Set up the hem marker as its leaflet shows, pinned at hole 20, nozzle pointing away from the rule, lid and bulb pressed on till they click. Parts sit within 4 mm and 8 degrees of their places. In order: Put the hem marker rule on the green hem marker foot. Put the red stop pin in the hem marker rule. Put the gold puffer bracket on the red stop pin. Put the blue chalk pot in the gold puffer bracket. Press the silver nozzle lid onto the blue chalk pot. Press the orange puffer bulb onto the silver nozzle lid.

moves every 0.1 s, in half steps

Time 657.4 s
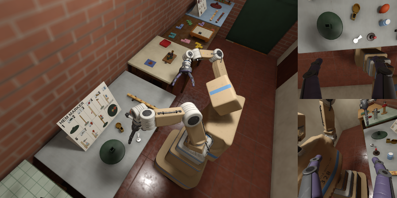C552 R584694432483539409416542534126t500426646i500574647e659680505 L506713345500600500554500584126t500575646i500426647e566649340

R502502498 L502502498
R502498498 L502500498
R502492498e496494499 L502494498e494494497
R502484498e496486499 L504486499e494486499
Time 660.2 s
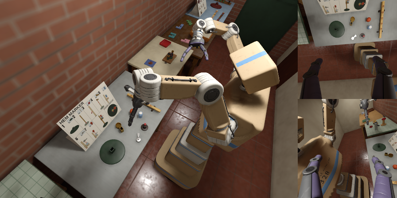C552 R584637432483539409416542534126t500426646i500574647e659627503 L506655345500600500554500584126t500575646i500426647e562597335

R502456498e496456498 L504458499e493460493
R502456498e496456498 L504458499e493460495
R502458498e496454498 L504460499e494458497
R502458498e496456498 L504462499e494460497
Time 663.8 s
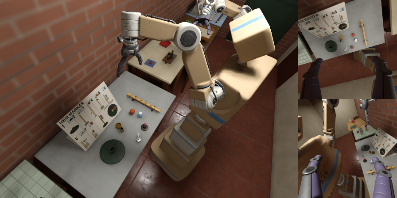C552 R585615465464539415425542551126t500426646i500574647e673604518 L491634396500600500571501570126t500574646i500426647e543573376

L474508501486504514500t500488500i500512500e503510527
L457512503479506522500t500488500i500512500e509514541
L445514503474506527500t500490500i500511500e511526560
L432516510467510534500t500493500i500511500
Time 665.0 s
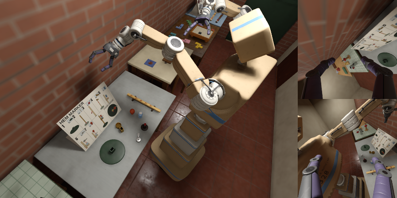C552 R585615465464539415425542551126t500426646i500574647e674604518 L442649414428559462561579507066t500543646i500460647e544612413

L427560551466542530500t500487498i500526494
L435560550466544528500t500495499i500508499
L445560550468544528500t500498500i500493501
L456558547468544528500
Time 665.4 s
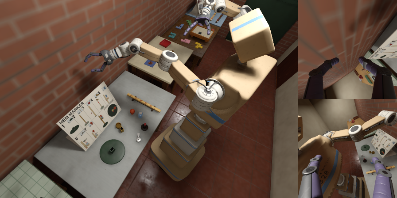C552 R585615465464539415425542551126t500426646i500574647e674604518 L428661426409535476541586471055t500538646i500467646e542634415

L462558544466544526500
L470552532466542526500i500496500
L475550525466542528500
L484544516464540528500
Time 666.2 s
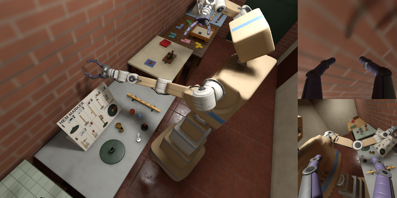C552 R585615465464539415425542551126t500426646i500574647e674604518 L421678437403496523479560423062t500539646i500461647e542671402

L524526505462536529500
L530522506462536527500
L535524507462536527500
L541522507462534529500
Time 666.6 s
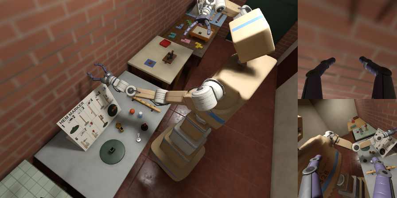C552 R585615465464539415425542551126t500426646i500574647e674604518 L428682440414488549449530419062t500539646i500461647e542683390

L548522506462534529500
L552524507462536527500
L552524507464534526500
L534516504478522517500
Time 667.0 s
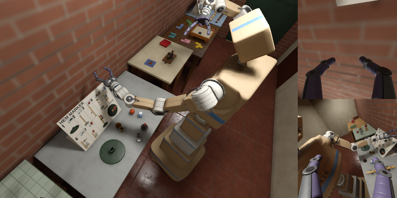C552 R585615465464539415425542551126t500426646i500574647e674604518 L438687442430489571429498430062t500539646i500461647e541690376

L512504500
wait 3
L502500498
hold
L502498498
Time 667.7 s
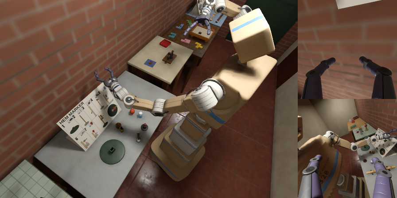C552 R585615465464539415425542551126t500426646i500574647e673604518 L439687443432489572428496431062t500539646i500461647e540690375

L502498496
hold
hold
hold
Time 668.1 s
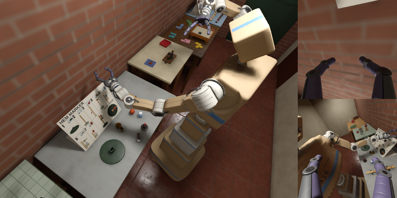C552 R585615465464539415425542551126t500426646i500574647e673604518 L439687442432489572428496431062t500539646i500461647e540690375

L530514504484514512500e494500485
L558526507469530522500e490506465
L570534507462536527500
L572538507462536525500
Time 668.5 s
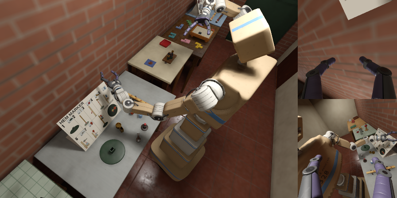C552 R585615465464539415425542551126t500426646i500574647e674604518 L451693444448497586418471450062t500539646i500461647e539692368

L576538506462538525500
L578540506464540526500
L580544502464540526500
L581546500462540525500
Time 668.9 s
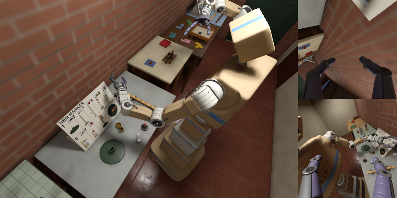C552 R585615465464539415425542551126t500426646i500574647e673604518 L467702446472514595417447484062t500539646i500461647e537692359

L577548498463540524500
L575552495461542523500
L569552495461540523500
L565552496461538523500e478480501
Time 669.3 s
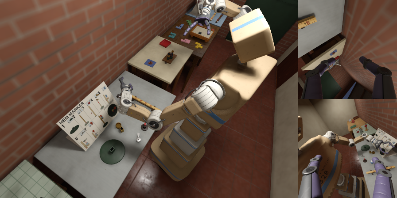C552 R585615465464539415425542551126t500426646i500574647e673604518 L483713445495538592429434524062t500539646i500461647e533689353

L562550502461536523500
L562548506463538524500
L565546510465540524500e473472519
L573546515465540524500e471470523
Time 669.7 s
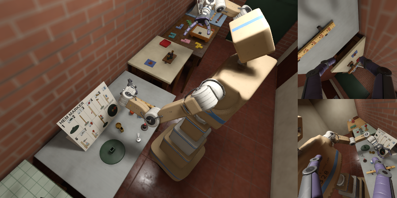C552 R585615465464539415425542551126t500426646i500574647e673604518 L497725447511562577452435559062t500539646i500461647e529685355

L580542518467542522500e470466528
L584542519469544520500e471464537
L589542515469546518500e474462547
L590542509469546518500e479460556
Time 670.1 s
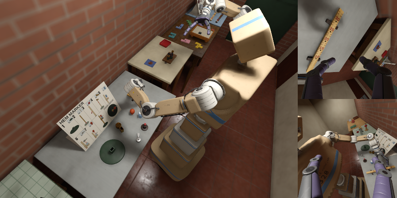C552 R585615465464539415425542551126t500426646i500574647e673604518 L515734450521580556485446583062t500539646i500461647e524679362

L585542499469546518500e484460561
L580544490467546520500e489458567
L565544478467544520500e493458570
L548540472467542522500e501458571
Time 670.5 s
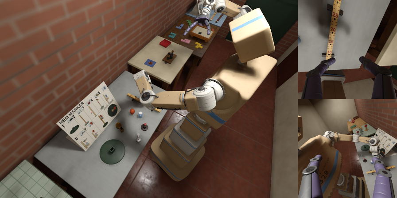C552 R585615465464539415425542551126t500426646i500574647e673604518 L530743447522594528521468592062t500539646i500461647e521671374

L524540467466538528500e507456573
L504542466468534532500e513458572
L489552472474526529500e522476561
L485562478481518524500e532498548
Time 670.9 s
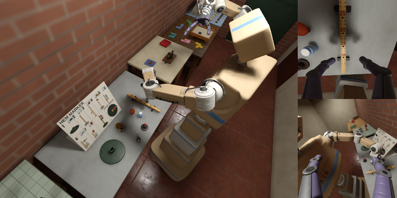C552 R585615465464539415425542551126t500426646i500574647e673604518 L530754441505600504546494589062t500539646i500461647e524664388

L490556485490510515500
L497544492495504507500
L501526496499502504500
hold
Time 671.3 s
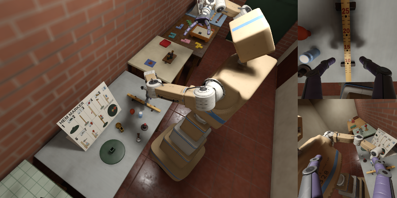C552 R585615465464539415425542551126t500426646i500574647e674603518 L529761439500600500549500587062t500539646i500461647e529666392

hold
hold
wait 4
L501514496t500495500i500505500
L501524496498500500500
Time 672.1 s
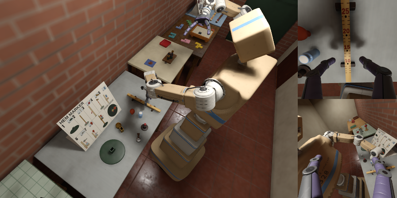C552 R585615465464539415425542551126t500426646i500574647e674603518 L529762439500600501549500587060t500538646i500462647e529667392

L500534498t500495500i500505500
L500540500t500495500i500505500
L500538498t500495500i500505500
L502534498t500495500i500505500
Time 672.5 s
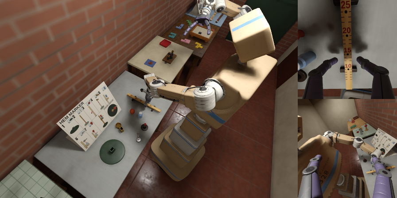C552 R585615465464539415425542551126t500426646i500574647e674603518 L528770439500600499549500587047t500532646i500468647e534670395

L502526498t500495500i500506500
L500518498t500494500i500506500
Lt500494500i500506500
Lt500494500i500506500
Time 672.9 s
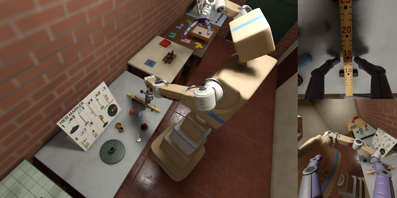C552 R585615465464539415425542551126t500426646i500574647e674603518 L528774439500600500549500587033t500524646i500475647e537672397

Lt500494500i500506500
Lt500494500i500506500
Lt500494500i500506500
Lt500494500i500506500
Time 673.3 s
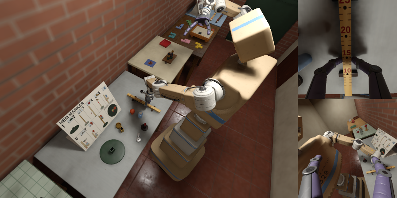C552 R585615465464539415425542551126t500426646i500574647e674603518 L528774439500600500549500587020t500517646i500481647e537672397

Lt500493497i500510496
Lt500479489i500531483
Lt500467479i500547467
Lt500464476i500550462
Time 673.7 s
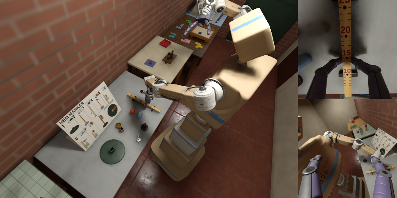C552 R585615465464539415425542551126t500426646i500574647e674603518 L528774439500600500549500587015t500515645i500483646e537672397

Li500550462
hold
Lt500466478e497486512
Le496478516
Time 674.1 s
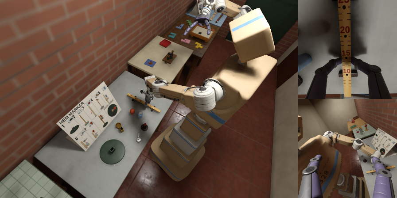C552 R585615465464539415425542551126t500426646i500574647e674604518 L528774439500600500549500587014t500514645i500483646e537671398

Le496478514
L502500498e496480514
Le498480514
Le498478514
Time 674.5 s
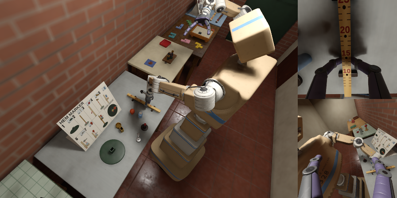C552 R585615465464539415425542551126t500426646i500574647e674604518 L529774439500600500549500587014t500514645i500483646e536667400

hold
hold
hold
L501482496
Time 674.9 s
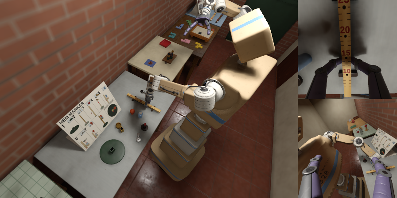C552 R585615465464539415425542551126t500426646i500574647e674604518 L528774439500600500549500587014t500514645i500483646e536665401

L501460496
L499436496e459440493
L502418498
L514402498
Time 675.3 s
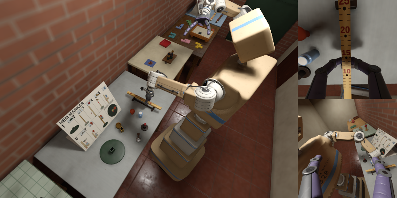C552 R585615465464538415425542551126t500426646i500574647e674604518 L528761439500600500549500587014t500514645i500483646e527654399

L533394498
L563406498
L593432500
L611454500
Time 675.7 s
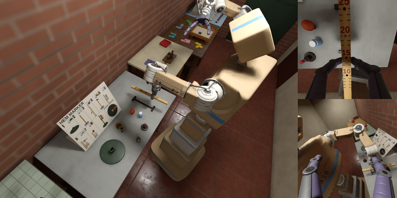C552 R585615465464538415425542551126t500426646i500574647e674604518 L541742439500600500549500587014t500514645i500483646e523642398

L617474501
L607484501
L589488499
L567492498
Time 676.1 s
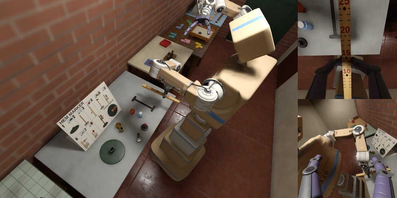C552 R585615465464538415425542551126t500426646i500574647e673604518 L563737440500600500549500587014t500514645i500483646e531641406

L545496498
L523498497
L508500497
hold
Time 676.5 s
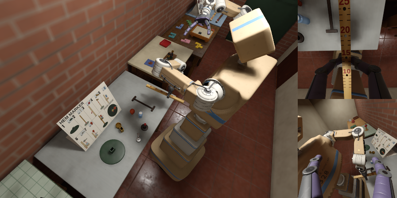C552 R585615465464539415425542551126t500426646i500574647e673604518 L569736440500600500549500587014t500514645i500483646e534642409

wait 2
Li500551461
B500504503
B499514514
B498529528
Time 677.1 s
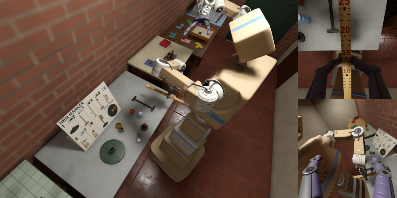C552 R584615463465538414424542550126t500426646i500574647e670604516 L567736437500600499547501588014t500514645i500483646e532642405

B497542540
B496552549
B495558554
B494558555
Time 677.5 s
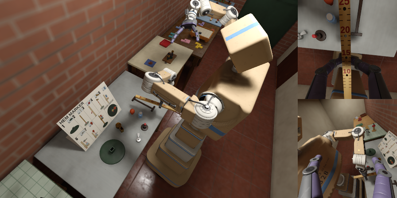C552 R560615438477539411418542539126t500426646i500574647e640603504 L548736411500600500535500594014t500514645i500483646e519642375

B495552550
B496542541
B498528527
B500513513
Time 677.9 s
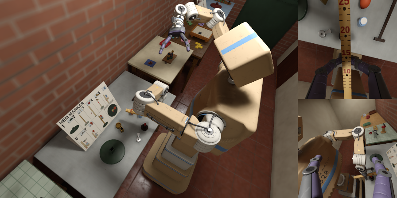C552 R545615414489539409414542529126t500426646i500574647e616604490 L536736386500600500523500597014t500514645i500483646e511642348

B504509510
B510517518
B518530532
B524541544
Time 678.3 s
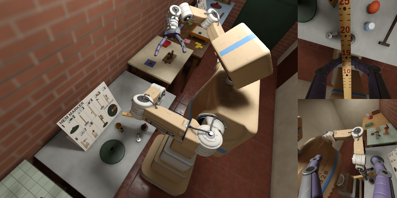C552 R537615408493538408412542524126t500426646i500574647e600603485 L529736378500600499518501598014t500514645i500483646e505642337

B528547551
B529550553
B527546549
B523539543
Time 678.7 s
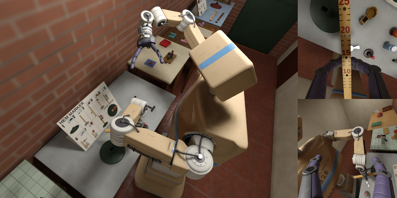C552 R508615383508538408410543510126t500426646i500574647e563604471 L506736353501600500503500600014t500514645i500483646e490642309

B518530534
B510517519
hold
hold
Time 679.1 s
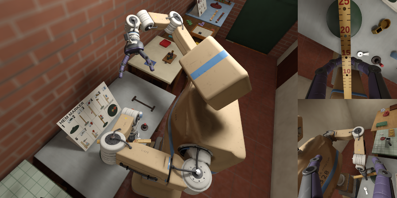C552 R499615371514539409410542504126t500426646i500574647e547604463 L498736340500600500496500600014t500514645i500483646e485642297

hold
hold
hold
hold
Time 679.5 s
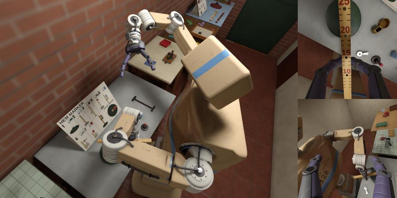C552 R500615372514539409409542504126t500426646i500574647e547604463 L499736341500600500496500600014t500514645i500483646e485642297

hold
hold
L502500498
hold
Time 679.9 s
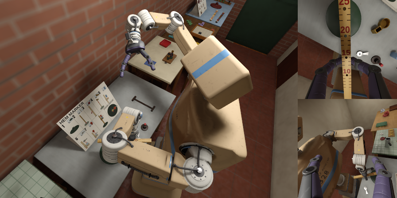C552 R500615372514539409409542504126t500426646i500574647e548604463 L499736341500600500496500600014t500514645i500483646e485642297

L506496503502496498500
L516484514507486493500
L527472526512476487500
L538462537514466484500
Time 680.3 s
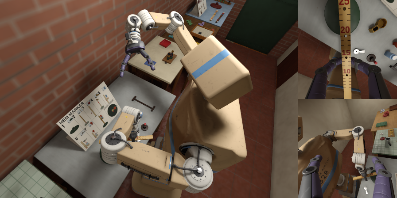C552 R500615372514538409409542504126t500426646i500574647e548604463 L502733344505600504486496599014t500514645i500483646e485641295

L545456544517458478500
L546450550519450474500
L546448552520448472500
L544448554518448468500
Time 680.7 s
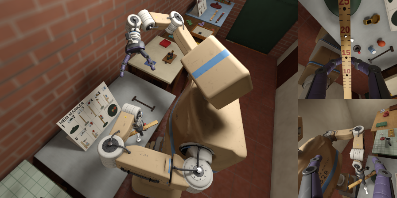C552 R500615372514538409409542504126t500426646i500574647e548604463 L512722356518596522452489587014t500514645i500483646e484642291

L542450554516448468500
L536448553516448466500
L532450548514450466500t500467479i500551460
L526450548513450463500
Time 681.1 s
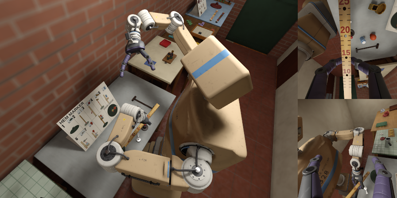C552 R500615372514538409409542504126t500426646i500574647e548604463 L519710368529586542421497561014t500514645i500483646e484647288

L522450547513450461500
L518448547513450461500
L515450542511450459500
L509452539509452459500
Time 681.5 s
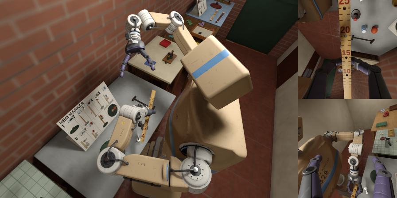C552 R500615372514538409409542504126t500426646i500574647e548604463 L523699379533573560406519529014t500514645i500483646e485653285

L503454537509454459500
L500456534510454457500
L494460530510456455500
L491462527512458455500
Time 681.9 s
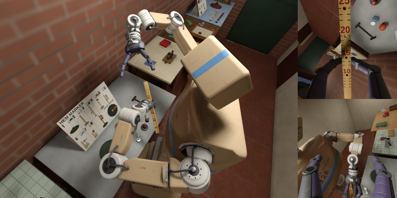C552 R500615372514539409409542504126t500426646i500574647e548604463 L523688387531558576412547499014t500514645i500483646e487660283

L485464522512456455500
L481468520510458453500
L478470517512458453500
L474474513512460451500
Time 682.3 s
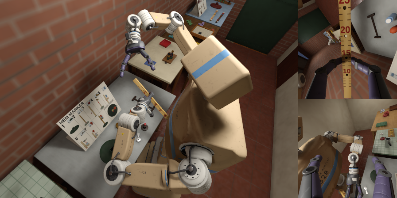C552 R500615372514539409409542504126t500426646i500574647e548604463 L518680392522542588437575480014t500514645i500483646e491669280

L471480506512460451500e523538479
L467484502514462451500
L464490497514462451500
L463494493516462450500
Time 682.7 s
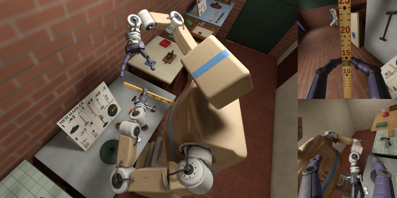C552 R500615372514539409409542504126t500426646i500574647e548603463 L510676393508528596475593475014t500514645i500483646e497678275

L459500489516462452500
L458504485518464452500
L456508478520464452500
L455514472520466452500
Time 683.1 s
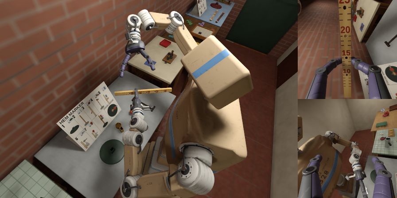C552 R500615372514539409409542504126t500426646i500574647e548603463 L500676390490516598517598486014t500514645i500483646e508689269

L454522468522466450500
L452528462524464451500
L455534456526466455500
L456540448528466455500
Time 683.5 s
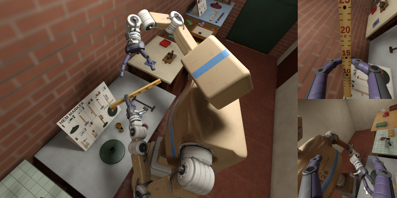C552 R500615372514539409409542504126t500426646i500574647e548603463 L489681382469507595551586510014t500514645i500483646e523698264

L453546440530466453500
L456550436532466456500e570520477
L458556432534466458500e567516480
L459564424536466458500
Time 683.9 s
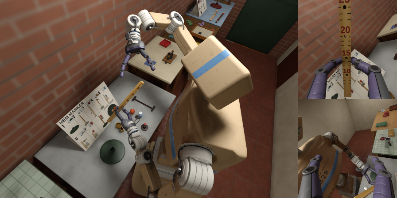C552 R500615372514539409409542504126t500426646i500574647e547604463 L478692369448500585569558543014t500514645i500483646e538702258

L464570417537466460500
L469576413539466463500
L473586412540468467500
L477596412538470471500
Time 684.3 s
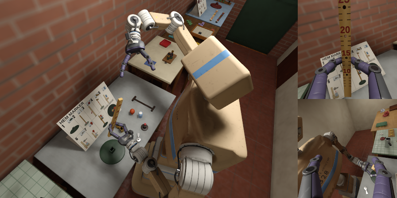C552 R500615372514539409409542504126t500426646i500574647e547604462 L470708350428495569567522571014t500514645i500483646e553704255

L483598427531476478500
L488596448522482485500
L494584469513488490500
L498564486507494495500
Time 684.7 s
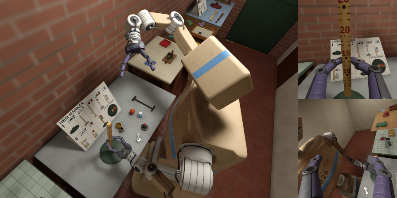C552 R500615372514539409409542504126t500426646i500574647e547604462 L467728337419493558558501581014t500514645i500483646e559704260

L501542494
L502520498
hold
hold
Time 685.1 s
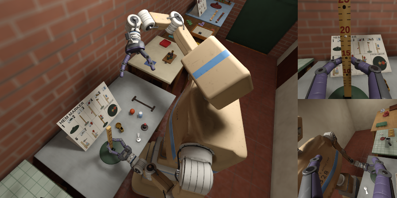C552 R500615371514539409409542504126t500426646i500574647e547604462 L467733336418493557557499582014t500514645i500483646e558705263

hold
hold
L500502498500498498500
L500506498499498496500
